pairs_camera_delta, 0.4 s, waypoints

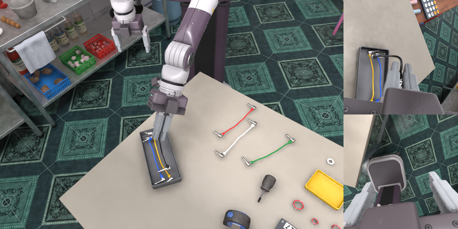R -138 -246 978, 10 60 79, -98 -6 17, 94. L -35 57 748, -25 93 26, -92 -14 -38, 9. Camera 832, -9 -60 -79

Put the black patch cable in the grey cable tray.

R: position x=+1 y=+0 z=+0 rotation rx=-0.1 ry=+0.0 rz=+0.0 | L: position x=+5 y=+38 z=+33 grip=-9
